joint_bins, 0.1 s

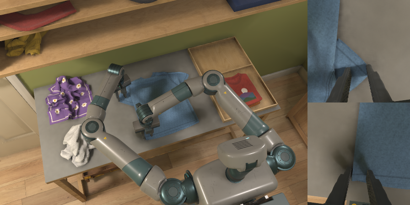R joints 103 -16 -100 87 -77 77 -80, 447 240 823, 0 0 -100, 0 -100 0, 34. L joints 94 39 -94 75 93 -89 -129, 720 314 824, 0 0 -100, -27 96 0, 34. Torso joints 553. Base. Camera -106 368 2191, 47 -14 -87, -30 -95 -1

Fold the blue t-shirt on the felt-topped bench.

128 128 128 128 128 128 128 68 128 128 128 128 128 128 128 68 128 128 128 128
